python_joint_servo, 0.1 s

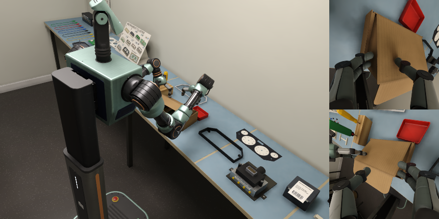R joints 28 0 97 36 -107 94, 577 -108 1043, 21 56 -80, 27 -82 -50, 61, tips 0 -40 146, 12 38 147, -12 39 147. L joints 31 -8 80 20 -104 113, 587 78 963, 7 -45 -89, 22 -86 45, 50, tips 0 32 145, 12 -31 146, -12 -38 146. Torso joints 795. Base. Camera -577 -867 1924, 63 51 -58, 66 -75 6
right.servo_j([0.494, 0.002, 1.689, 0.620, -1.862, 1.635])
right.gripper.move(0.061)
right.move_thumb(0.000, -0.040, 0.146)
right.move_index(0.012, 0.038, 0.147)
right.move_middle(-0.012, 0.039, 0.147)
left.servo_j([0.547, -0.134, 1.388, 0.357, -1.809, 1.979])
left.gripper.move(0.050)
left.move_thumb(0.000, 0.032, 0.145)
left.move_index(0.012, -0.031, 0.146)
left.move_middle(-0.012, -0.038, 0.146)
torso.move(0.795)
base.move(0.000, 0.000, 0.000)

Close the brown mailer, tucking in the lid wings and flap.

right.servo_j([0.400, 0.002, 1.803, 0.665, -1.777, 1.378])
right.gripper.move(0.065)
right.move_thumb(0.000, -0.041, 0.146)
right.move_index(0.012, 0.040, 0.147)
right.move_middle(-0.012, 0.041, 0.147)
left.servo_j([0.547, -0.134, 1.387, 0.356, -1.808, 1.979])
left.gripper.move(0.049)
left.move_middle(-0.012, -0.036, 0.147)
